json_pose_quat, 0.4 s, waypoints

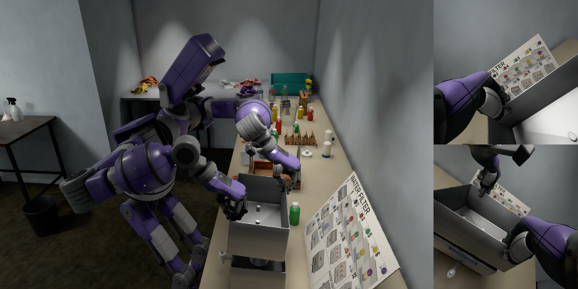R 444 -358 298, 0 0 -100, 97 25 0, 0, tips 14 40 124, 23 53 125, 6 53 125, -10 42 56. L 549 -178 292, 0 1 -100, -97 -25 0, 0, tips 15 -40 124, 23 -52 126, 7 -53 124, -10 -43 56. Base. Camera 689 -962 818, -38 82 -43, 92 40 -4
{"right": {"position": [0.444, -0.358, 0.298], "rotation": [0.000, 0.612, 0.791, -0.001], "gripper": 0.000, "thumb": [0.014, 0.040, 0.124], "index": [0.023, 0.053, 0.125], "middle": [0.006, 0.053, 0.125], "ring": [-0.010, 0.042, 0.056]}, "left": {"position": [0.549, -0.178, 0.292], "rotation": [0.004, -0.790, 0.613, 0.004], "gripper": 0.000, "thumb": [0.015, -0.040, 0.124], "index": [0.023, -0.052, 0.126], "middle": [0.007, -0.053, 0.124], "ring": [-0.010, -0.043, 0.056]}, "base": [0.000, 0.000, 0.000]}

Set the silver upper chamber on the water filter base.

{"right": {"position": [0.442, -0.359, 0.272], "rotation": [0.000, 0.613, 0.790, -0.001], "thumb": [0.018, 0.066, 0.112], "index": [0.021, 0.041, 0.120], "middle": [0.005, 0.041, 0.118]}, "left": {"position": [0.549, -0.179, 0.268], "rotation": [0.002, -0.790, 0.613, 0.001], "thumb": [0.020, -0.066, 0.112], "index": [0.019, -0.035, 0.118], "middle": [0.006, -0.043, 0.119]}}
